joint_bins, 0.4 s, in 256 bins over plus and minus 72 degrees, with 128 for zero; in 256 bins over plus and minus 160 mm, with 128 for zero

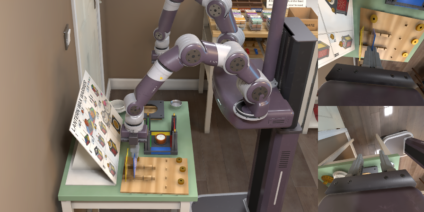R joints 29 25 25 112 0 18 -114, 346 -347 104, 0 0 -100, -100 9 0, 48. L joints 7 38 24 81 0 38 74, 504 245 110, -1 0 -100, -99 15 1, 2. Torso joints 752. Base. Camera 552 1551 1213, -9 -82 -56, -100 9 1

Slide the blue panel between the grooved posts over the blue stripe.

128 128 128 128 128 128 128 130 123 109 126 140 129 136 93 0 128 128 128 128
